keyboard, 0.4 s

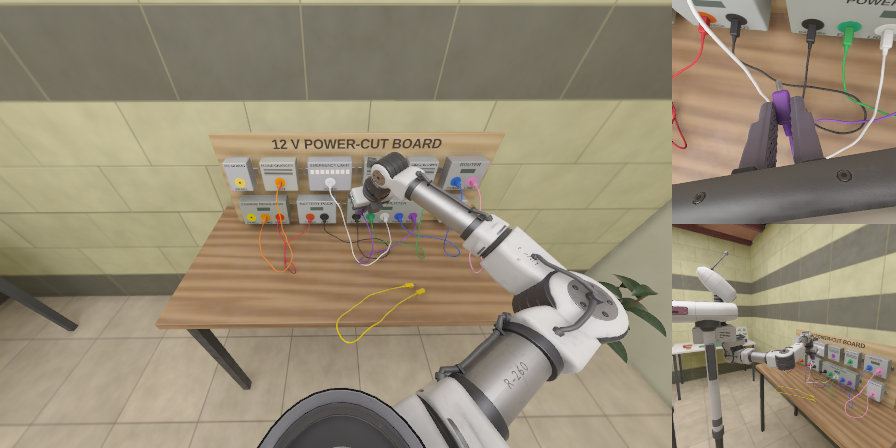R 78 422 566, -19 85 49, 94 1 34, 13. Base. Camera 1436, 0 65 76, 100 0 0

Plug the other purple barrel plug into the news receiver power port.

> d55 r14 w53 e15 x13
